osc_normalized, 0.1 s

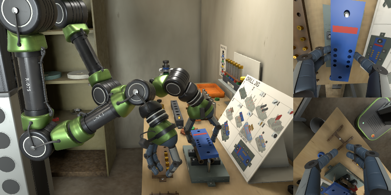R 424 -300 103, 0 0 -100, -76 65 0, 20, tips 0 -19 145, 12 18 146, -12 18 146. L 583 -111 100, 9 0 -100, 100 -3 9, 52, tips 0 36 145, 12 -34 147, -12 -34 146. Base. Camera 372 -987 531, 2 96 -29, 100 -3 -4

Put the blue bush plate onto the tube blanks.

[0.000, 0.000, 0.000, 0.000, 0.000, 0.000, 0.69, 0.000, 0.000, 0.000, 0.000, 0.000, 0.000, 0.000, 0.000, 0.000, 0.007, -0.003, -0.003, 0.000, 0.000, 0.000, 0.40, 0.000, 0.000, 0.000, 0.000, 0.000, 0.000, 0.000, 0.000, 0.000, 0.000, 0.000, 0.000]
